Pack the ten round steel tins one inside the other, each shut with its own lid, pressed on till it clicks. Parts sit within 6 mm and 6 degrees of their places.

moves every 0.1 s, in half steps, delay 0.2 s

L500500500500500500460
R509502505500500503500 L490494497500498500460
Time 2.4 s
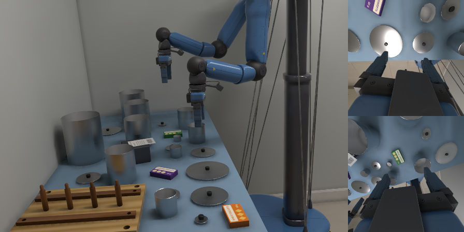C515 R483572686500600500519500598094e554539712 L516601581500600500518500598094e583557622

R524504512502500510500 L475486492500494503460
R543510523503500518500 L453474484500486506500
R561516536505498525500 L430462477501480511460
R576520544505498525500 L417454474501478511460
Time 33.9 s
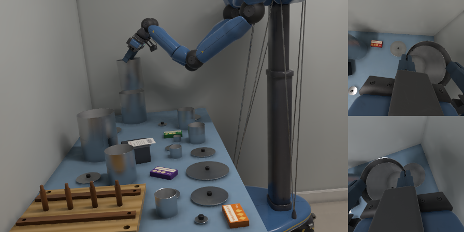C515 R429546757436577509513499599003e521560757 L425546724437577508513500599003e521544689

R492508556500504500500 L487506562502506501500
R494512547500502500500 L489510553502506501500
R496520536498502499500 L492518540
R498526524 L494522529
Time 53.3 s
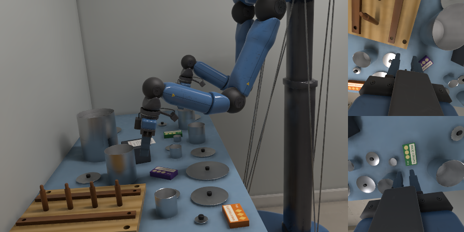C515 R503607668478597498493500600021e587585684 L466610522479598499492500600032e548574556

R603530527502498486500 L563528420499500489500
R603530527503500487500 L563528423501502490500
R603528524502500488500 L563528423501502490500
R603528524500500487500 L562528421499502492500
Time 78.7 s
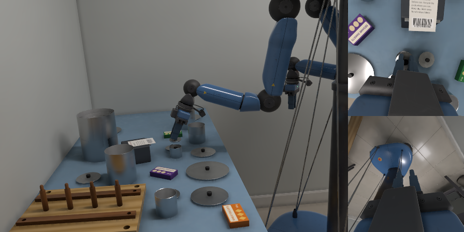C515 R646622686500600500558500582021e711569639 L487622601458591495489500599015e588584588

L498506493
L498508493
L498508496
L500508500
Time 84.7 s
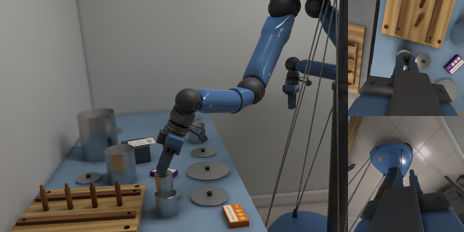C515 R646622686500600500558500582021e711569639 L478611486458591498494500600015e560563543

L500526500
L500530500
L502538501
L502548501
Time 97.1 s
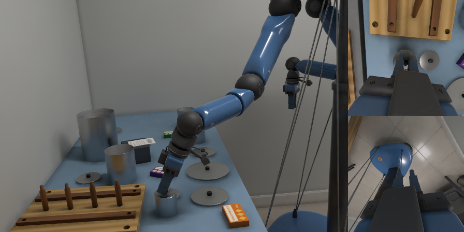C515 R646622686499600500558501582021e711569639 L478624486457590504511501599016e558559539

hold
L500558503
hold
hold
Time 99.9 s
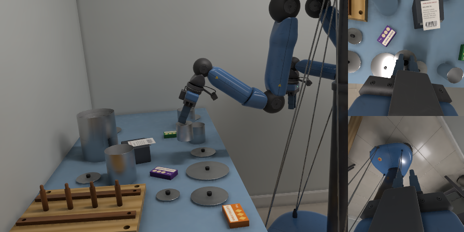C515 R646622686500600500558500582021e711569640 L499597585458591502506500600016e593585585

L526496606
L524496607502498501500
L524498607
L523500606
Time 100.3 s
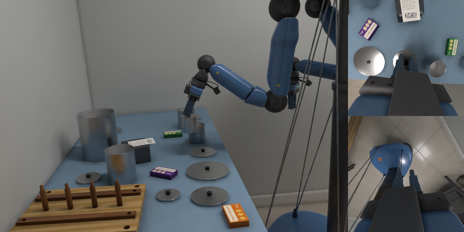C515 R646622686500600500558500582021e711569640 L504597609458591502505500600016e594585588

L524500604
L524502599
L518504578
L513504553
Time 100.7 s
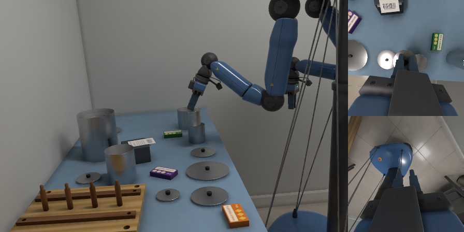C515 R646622686500600500558500582021e711569640 L510597632457590502504500600016e591584593

L508502525
hold
hold
L498498499
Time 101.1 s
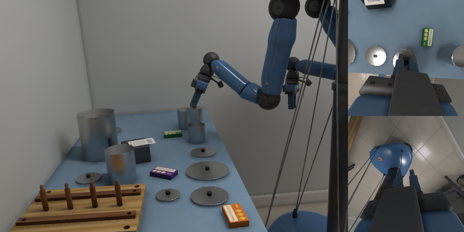C515 R646622686500600500557500582021e711569640 L512598642458591502505500600016e590584595

hold
hold
L502498507
L504500511
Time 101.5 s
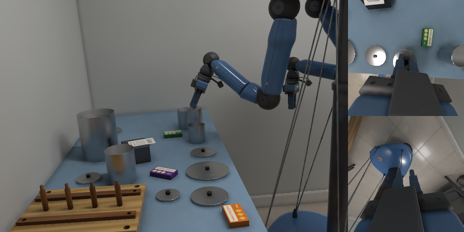C515 R646622686500600500558500582021e711569639 L512598642458591502505500600016e590584595

L503510508
L502522501
L500524500
L500522500
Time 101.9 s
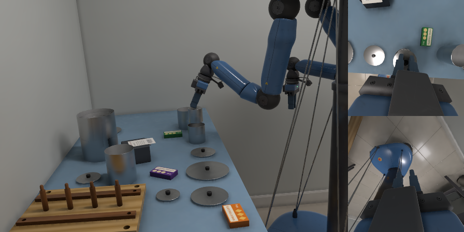C515 R646622686500600500558500582021e711569639 L512600644458591502505500600016e590584595

L500524500
L501530498
L501542498
L502552501
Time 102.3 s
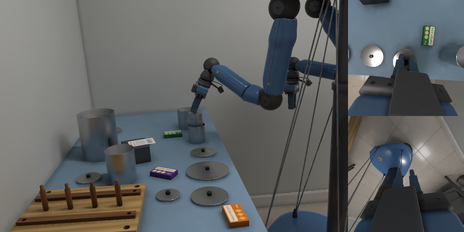C515 R646622686500600500558500582021e711569639 L512606644458591502505500600016e592584593

L502556501
L501552498
L501540498
L501528498
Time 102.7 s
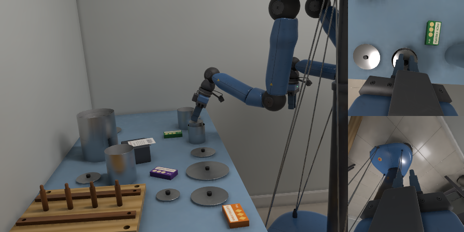C515 R646622686500600500558500582021e711569639 L512620644458591502505500600016e595585591

L500518500
L500512500
hold
hold
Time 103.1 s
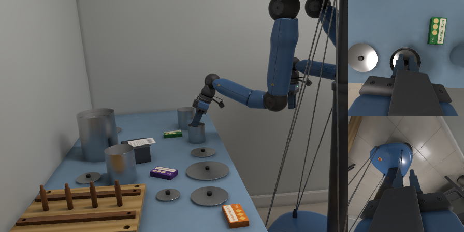C515 R646622686500600500558500582021e711569639 L512623644458591502505500600016e596585590

L500502500498500499510
hold
hold
hold
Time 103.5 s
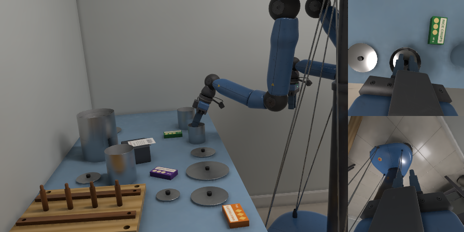C515 R646622686500600500558500582021e711569639 L512623644458591502505500600016e596585590

hold
hold
hold
hold
L500498500
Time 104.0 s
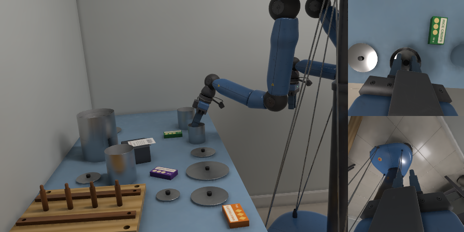C515 R646622686500600500558500582021e711569639 L512623644458591502505500600025e596585590

L500484500
L500468500500500500506
L500464494
L497468482501500498500
L489478454501500496500
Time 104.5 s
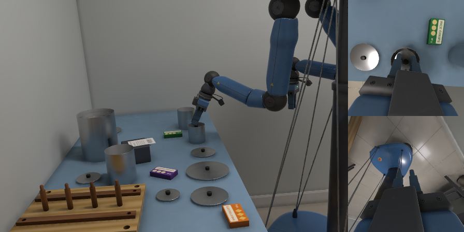C515 R646622686500600500558500582021e711569639 L512617643458591502505500600027e595585591

L483486428500500494500
L479494411499502492500
L476498401499502492500
L476500398498500490500
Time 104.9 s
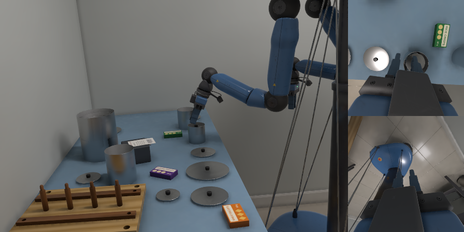C515 R646622686500600500558500582021e711569639 L509615629462593502506500600032e596585588

L476502398498500490500
L475504400499500492500
L475508400498502493500
L472510400500502494500
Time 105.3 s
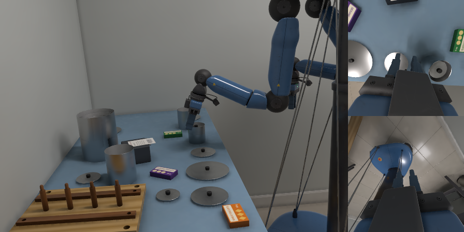C515 R646622686500600500558500582021e711569639 L503615606469595502506499600032e595585586

L472512400498500496500
L472514400498500496500
L471516402498502496500
L471516402
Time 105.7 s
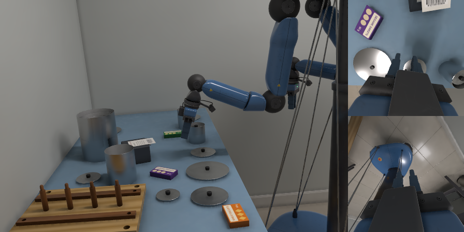C515 R646622686500600500558500582021e711569639 L496618581473596503508499600032e590584584

L474518401498500499500
L474520401500500497500
L474520401
L474518401498500499500
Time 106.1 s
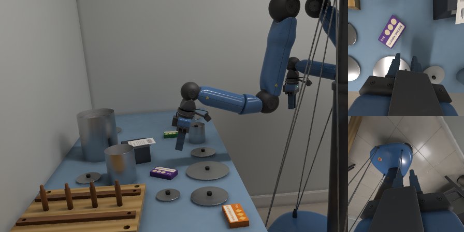C515 R646622686500600500558500582021e711569639 L490623559475597503508499600032e582583579

L475518403497500497500
L475520400
L476522401498498499500
L477520404
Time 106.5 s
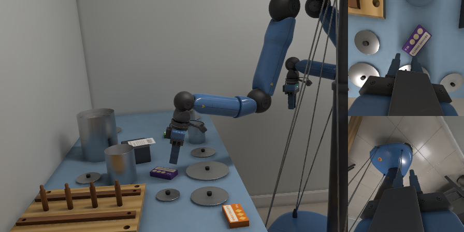C515 R646622686500600500558500582021e711569639 L485627537476597502508500600032e572579571

L477520410498498499500
L482518429
L488512453
L494504479
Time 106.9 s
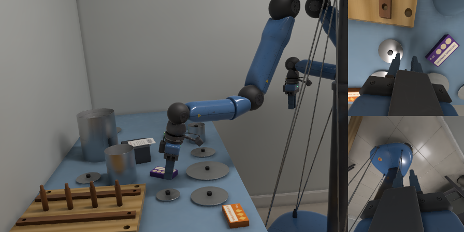C515 R646622686500600500558500582021e711569639 L481631521477597502507500600032e563572561

L498500496
hold
hold
L496502486
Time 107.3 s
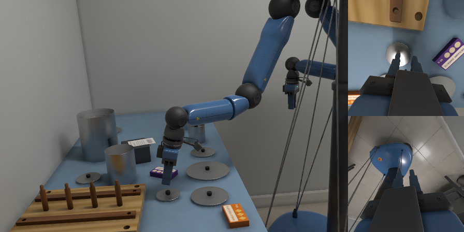C515 R646622686500600500558500582021e711569639 L480632518477597502507500600032e561571559

L493506471
L492512469
L494520479
L498524490
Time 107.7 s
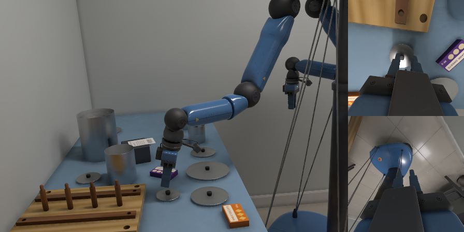C515 R646622686500600500557500582021e711569639 L478634513477597502507500600032e559569556

L500526497
L500522500
L502518501
hold
